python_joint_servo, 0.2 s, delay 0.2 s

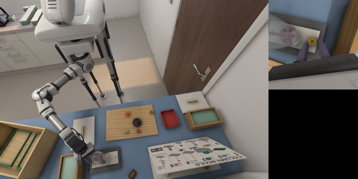R joints 49 94 -96 91 -94 59 18, 881 7 41, 39 19 -90, 45 -90 0, 31. Torso joints 661. Base. Camera 984 314 932, -55 3 -83, 15 99 -5
arm.servo_j([0.848, 1.632, -1.681, 1.581, -1.646, 1.033, 0.308])
arm.gripper.move(0.031)
torso.move(0.661)
base.move(0.000, 0.000, 0.000)

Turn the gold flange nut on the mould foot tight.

arm.servo_j([0.796, 1.626, -1.678, 1.514, -1.635, 1.038, 0.291])
